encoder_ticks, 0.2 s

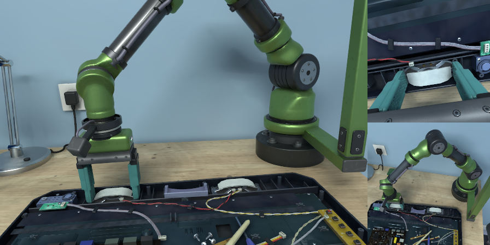R joints -27 39 -1 95 -14 54 98, 410 205 26, 0 0 -100, 100 8 0, 79. Camera 239 661 298, 5 -96 -29, -100 -4 -6
1739,2493,2040,3128,1892,2660,3158,79

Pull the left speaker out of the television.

1740,2495,2040,3129,1893,2656,3158,79
